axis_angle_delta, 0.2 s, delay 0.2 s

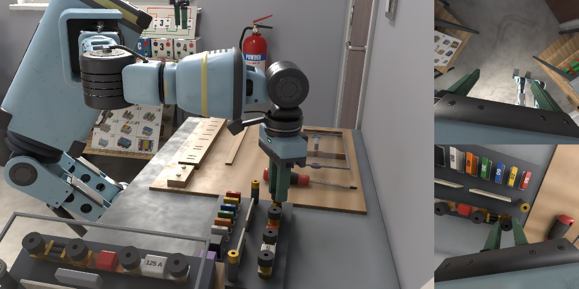R 351 -709 865, -1 0 -100, 5 100 0, 24. L 418 369 1046, 0 0 -100, 0 -100 0, 110. Base. Camera 31 -1338 1255, 28 88 -39, 95 -30 0

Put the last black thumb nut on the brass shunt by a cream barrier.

right position: 0.0 0.0 0.0; rotation: 0.00 0.00 1.00 46.7; gripper: 3.9
left position: 0.0 0.0 0.0
base: 0.0 0.0 0.0
